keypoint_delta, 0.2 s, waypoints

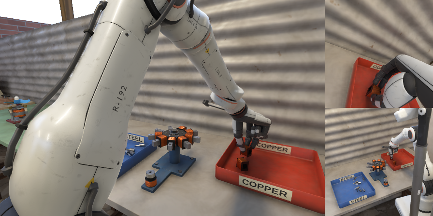R 338 341 683, 12 99 6, 84 -13 52, 25, tips 21 42 176, 34 88 178, 9 89 178, -14 60 80, -31 60 72. Base. Camera 414, -1 24 97, 100 3 0

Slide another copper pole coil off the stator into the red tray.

R500525500513498510489502495t501513496i499493498m500495498r500500500l501500500 B500500500
